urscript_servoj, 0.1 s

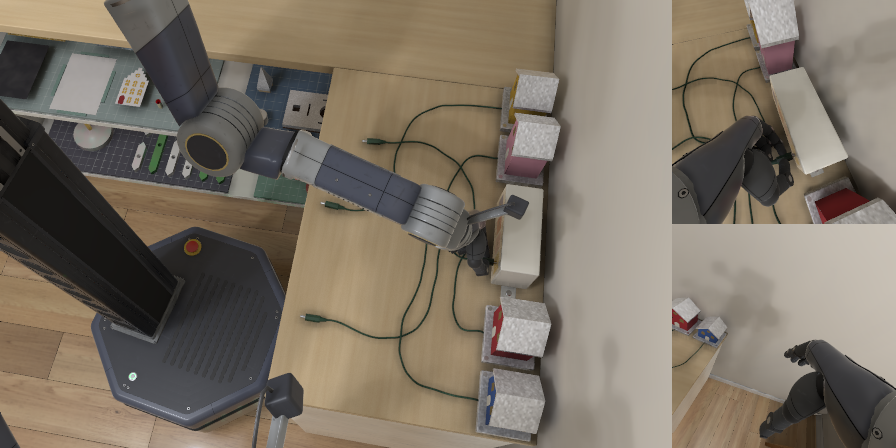R joints 43 50 -41 101 32 -98 15, 540 -271 333, 0 0 -100, 100 0 0, 96, tips 15 -12 123, 21 106 124, 4 106 125, -13 107 122, -28 104 102. L joints -28 36 34 48 -39 -62 124, 621 150 30, 52 -32 -79, 15 -88 45, 0, tips 17 -35 106, 19 -55 109, 6 -45 63, -10 -43 56, -22 -42 51. Torso joints 728. Base. Camera 521 -224 971, -15 36 -92, 94 33 -3
servoj([0.7450, 0.8749, -0.7158, 1.7544, 0.5592, -1.7072, 0.2533]) # right
rq_move(0) # right
set_thumb([0.015, -0.012, 0.123]) # right
set_index([0.021, 0.106, 0.124]) # right
set_middle([0.004, 0.106, 0.125]) # right
set_ring([-0.013, 0.107, 0.122]) # right
set_little([-0.028, 0.104, 0.102]) # right
servoj([-0.4956, 0.6287, 0.5946, 0.8361, -0.6812, -1.0836, 2.1673]) # left
rq_move(255) # left
set_thumb([0.017, -0.035, 0.106]) # left
set_index([0.019, -0.055, 0.109]) # left
set_middle([0.006, -0.045, 0.063]) # left
set_ring([-0.010, -0.043, 0.056]) # left
set_little([-0.022, -0.042, 0.051]) # left
set_torso([0.728])
set_base([0.000, 0.000, 0.0000])

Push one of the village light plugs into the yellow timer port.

servoj([0.7418, 0.8767, -0.7166, 1.7464, 0.5583, -1.7029, 0.2526]) # right
servoj([-0.4666, 0.6313, 0.6391, 0.8596, -0.5575, -1.0459, 2.0750]) # left
rq_move(254) # left
set_thumb([0.021, -0.058, 0.091]) # left
set_index([0.024, -0.031, 0.090]) # left
set_ring([-0.010, -0.044, 0.056]) # left
set_little([-0.021, -0.041, 0.052]) # left
